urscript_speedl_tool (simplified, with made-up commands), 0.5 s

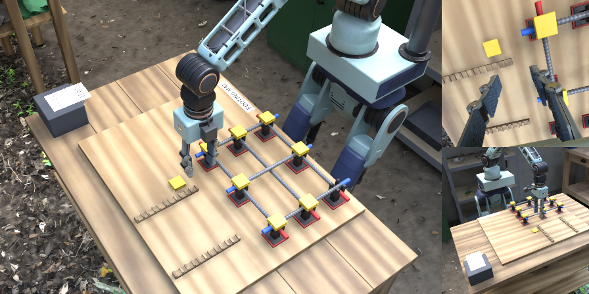R -48 916 793, -1 100 4, 83 -1 56, 52. Base. Camera 1893, 0 73 68, 100 0 0

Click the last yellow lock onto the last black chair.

speedl(in_tool([0.088, -0.070, 0.087, 0.00, -0.06, 0.00]), a=5)
rq_move(159)
set_base([0.000, 0.000, 0.000])
